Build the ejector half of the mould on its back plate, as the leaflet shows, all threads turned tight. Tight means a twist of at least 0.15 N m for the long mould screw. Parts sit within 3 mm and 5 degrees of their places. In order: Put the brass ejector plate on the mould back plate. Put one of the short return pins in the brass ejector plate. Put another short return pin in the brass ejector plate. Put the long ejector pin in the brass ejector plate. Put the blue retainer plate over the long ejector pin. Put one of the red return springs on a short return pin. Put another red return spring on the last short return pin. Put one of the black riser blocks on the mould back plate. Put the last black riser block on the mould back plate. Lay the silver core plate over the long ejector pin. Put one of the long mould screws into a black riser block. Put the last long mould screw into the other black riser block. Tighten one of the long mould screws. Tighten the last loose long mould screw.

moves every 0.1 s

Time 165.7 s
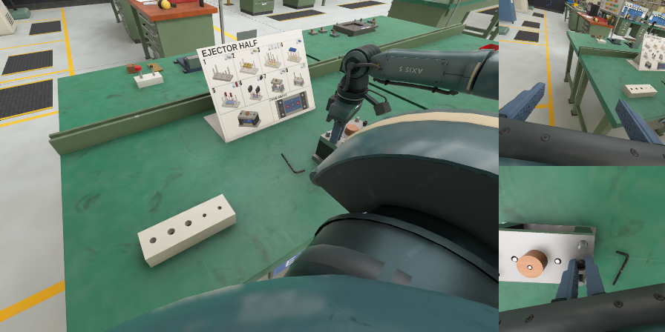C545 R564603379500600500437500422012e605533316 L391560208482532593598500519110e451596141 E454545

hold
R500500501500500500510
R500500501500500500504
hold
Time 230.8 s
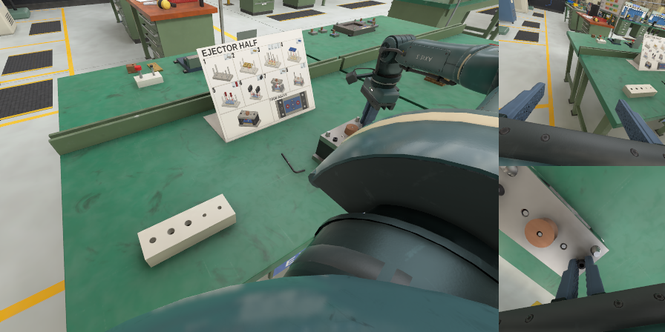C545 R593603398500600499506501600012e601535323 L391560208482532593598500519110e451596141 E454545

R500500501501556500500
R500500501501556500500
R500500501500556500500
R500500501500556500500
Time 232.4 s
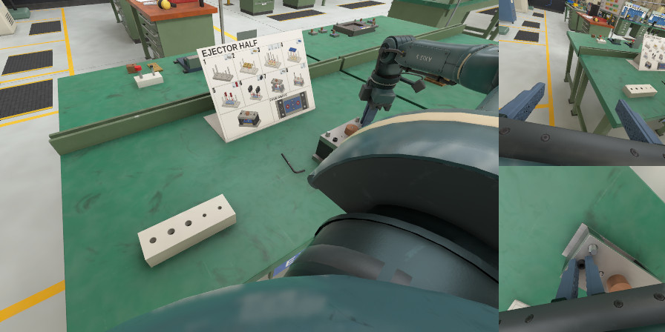C545 R592603398500600500476499403012e600535323 L391560208482532593598500519110e451596141 E454545

R501500501500556499500
R501500501500556499500e500502500
R501500501500552500500
R501500501501533500500
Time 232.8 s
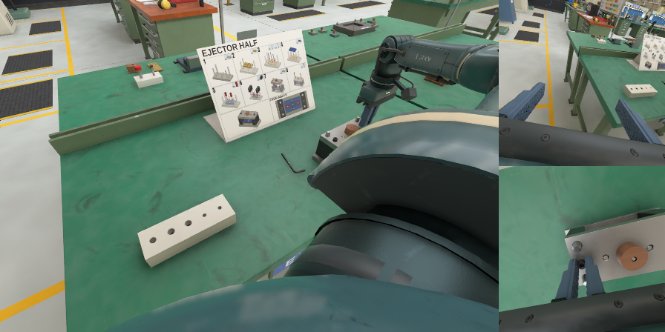C545 R592603398500600499413500451012e600535324 L391560208482532593598500519110e451596141 E454545

hold
R501500501500502500500
hold
hold
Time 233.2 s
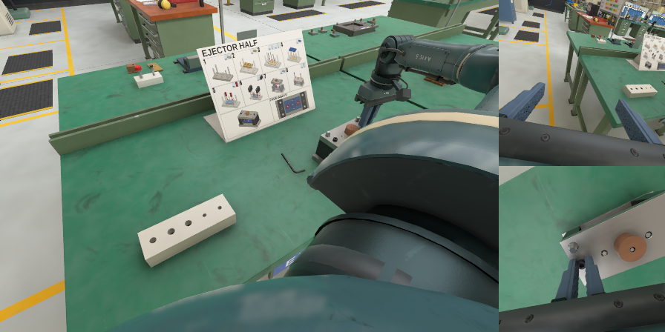C545 R592603398500600499408500461012e600535324 L391560208482532593598500519110e451596141 E454545

R501500501501500500510
R501500501501500500505
hold
hold
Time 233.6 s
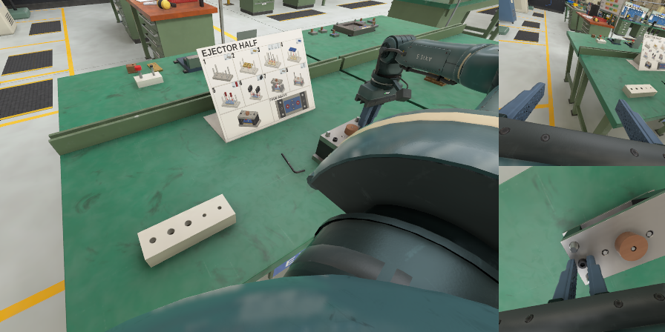C545 R593603398500600500408500461017e600535323 L391560208482532593598500519110e451596140 E454545

R500500499500496499500
R500500499500476499500
R500500500499455500500
R500500500499446500500
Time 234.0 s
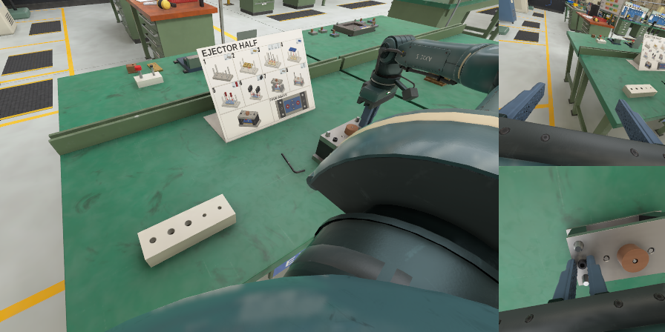C545 R593603398500600500426500433017e600535323 L391560208482532593598500519110e451596141 E454545

R500500500500445500500
R500500500500444500500e501503500
R500500500500444500500
R499500501500444500500
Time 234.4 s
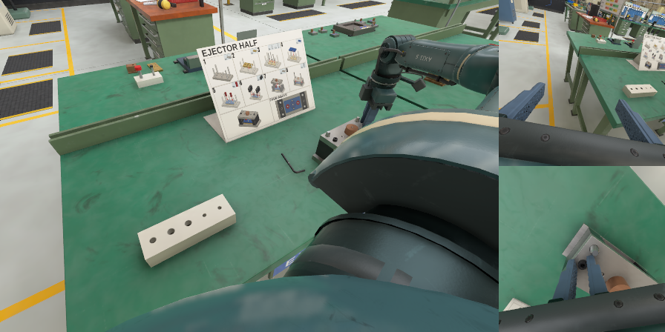C545 R593603398500600500500500400017e600535323 L391560208482532593598500519110e451596140 E454545

R500500500500444500500
R500500500500444500500
R500500500500444500500
R500500500500444500500
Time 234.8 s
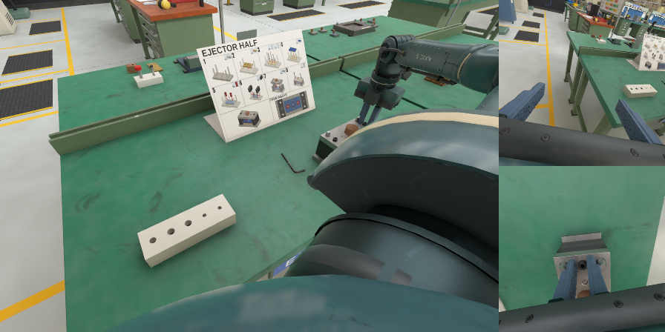C545 R593603398500600500574500433017e600535323 L391560208482532593598500519110e451596141 E454545

R500500500500444500500e501503500
R500499500500444500500
R500500500500444500500
R500500500500444499500
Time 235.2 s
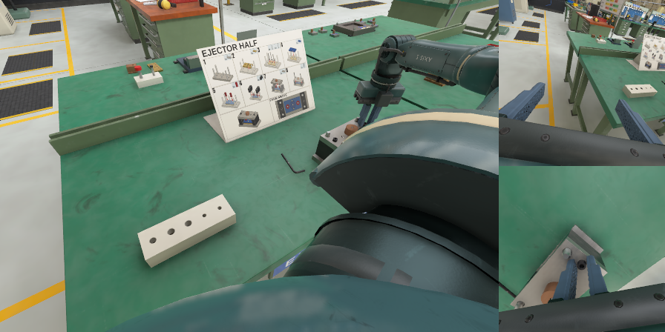C545 R593603398500600500600500509017e600535323 L391560208482532593598500519110e451596141 E454545

R500500500500444500500
R500500500500444500500
R500500500500444500500e501503500
R500500500500444500500
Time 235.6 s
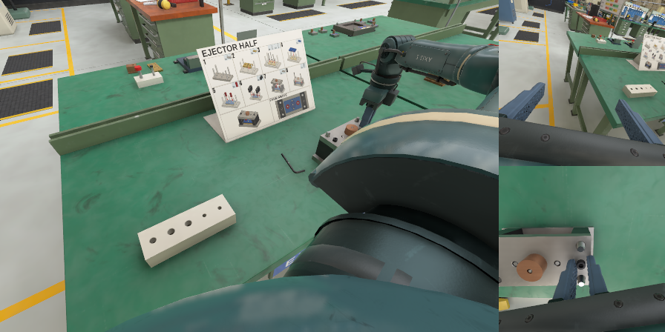C545 R593603398500600500560500580017e601536323 L391560208482532593598500519110e451596141 E454545

R500500500500444500500
R500500500500444499500
R500500500500444500500
R500500500499444500500
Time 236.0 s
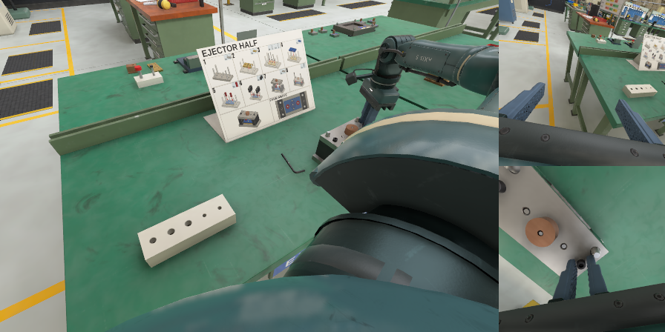C545 R593603398500600500481500598017e601535323 L391560208482532593598500519110e451596141 E454545

R500500500499445500500
R500500500500444500500e501503500
R500500500500444500500
R500500500500444500500
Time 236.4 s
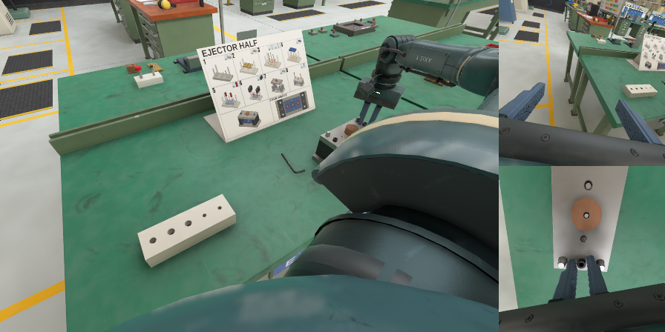C545 R593603398500600500415500552017e601536323 L391560208482532593598500519110e451596141 E454545

R500500500500448500500
R500500500500467500500
hold
R500500500500498500500
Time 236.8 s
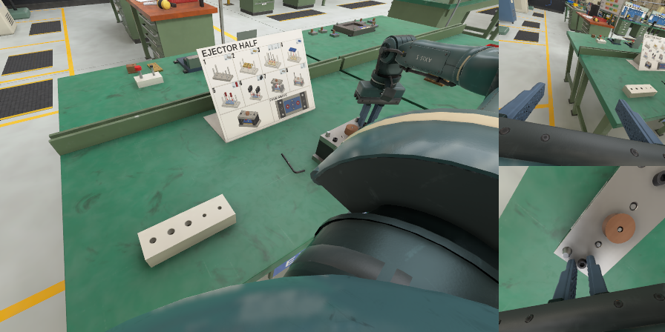C545 R593603398500600500400500505017e601536323 L391560208482532593598500519110e451596141 E454545

R500500500500500500483
hold
hold
hold
